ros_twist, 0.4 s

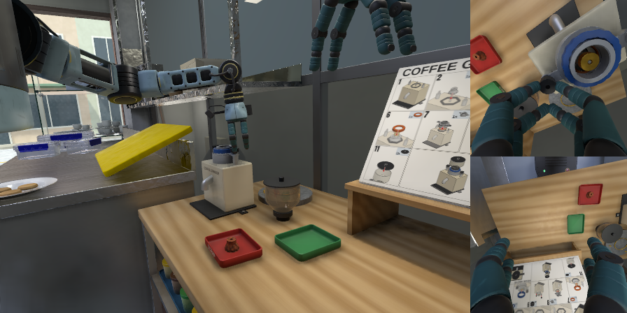R 565 -78 389, 0 0 -100, 0 100 0, 112, tips 19 -66 131, 19 66 131, -19 66 131, -19 -66 131. L 557 362 205, 8 -3 -100, 38 92 0, 18, tips 19 16 130, 19 -19 131, -19 -5 126, -19 6 127. Base. Camera 256 -387 324, 35 92 -18, 93 -36 -6

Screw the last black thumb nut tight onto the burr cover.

right_twist: {linear: {x: 0.000, y: -0.001, z: 0.000}, angular: {x: 0.00, y: 0.00, z: 0.00}}
right_gripper: {position: 0.112}
right_thumb: {thumb_x: 0.000, thumb_y: 0.000, thumb_z: 0.000}
right_index: {index_x: 0.000, index_y: 0.000, index_z: 0.000}
right_middle: {middle_x: 0.000, middle_y: 0.000, middle_z: 0.000}
right_ring: {ring_x: 0.000, ring_y: 0.000, ring_z: 0.000}
left_twist: {linear: {x: -0.032, y: -0.021, z: -0.001}, angular: {x: 0.00, y: 0.00, z: -2.14}}
left_gripper: {position: 0.003}
left_thumb: {thumb_x: 0.000, thumb_y: 0.000, thumb_z: 0.000}
left_index: {index_x: 0.000, index_y: 0.000, index_z: 0.000}
left_middle: {middle_x: 0.000, middle_y: 0.000, middle_z: 0.003}
left_ring: {ring_x: 0.000, ring_y: 0.000, ring_z: 0.000}
cmd_vel: {linear: {x: 0.000, y: 0.000}, angular: {z: 0.000}}
